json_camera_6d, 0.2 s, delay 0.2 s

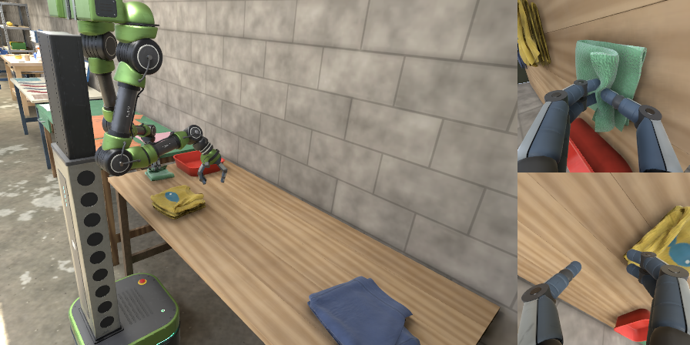R -209 34 1527, 3 88 47, -100 3 1, 65, tips 0 -42 146, 12 40 147, -12 41 147. L -617 -23 2006, 37 90 -22, -47 38 79, 0, tips 0 4 140, 12 -12 146, -12 -13 146. Base. Camera 850, 7 -92 -39
{"right": {"position": [-0.209, 0.034, 1.527], "rotation": [0.009, 0.473, -0.881, -0.999, 0.032, 0.007], "gripper": 0.065, "thumb": [0.000, -0.042, 0.146], "index": [0.012, 0.040, 0.147], "middle": [-0.012, 0.041, 0.147]}, "left": {"position": [-0.617, -0.023, 2.006], "rotation": [-0.801, 0.187, -0.568, -0.472, 0.385, 0.793], "gripper": 0.000, "thumb": [0.000, 0.004, 0.140], "index": [0.012, -0.012, 0.146], "middle": [-0.012, -0.013, 0.146]}, "base": [0.000, 0.000, 0.000]}

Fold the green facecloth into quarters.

{"right": {"position": [-0.208, 0.034, 1.526], "rotation": [0.009, 0.474, -0.881, -0.999, 0.032, 0.007], "gripper": 0.066, "thumb": [0.000, -0.042, 0.146], "index": [0.012, 0.041, 0.147], "middle": [-0.012, 0.041, 0.147]}, "left": {"position": [-0.617, -0.023, 2.005], "rotation": [-0.801, 0.183, -0.570, -0.485, 0.359, 0.797], "gripper": 0.010, "thumb": [0.000, 0.017, 0.144], "index": [0.012, -0.015, 0.146], "middle": [-0.012, -0.016, 0.146]}, "base": [0.000, 0.000, 0.000]}
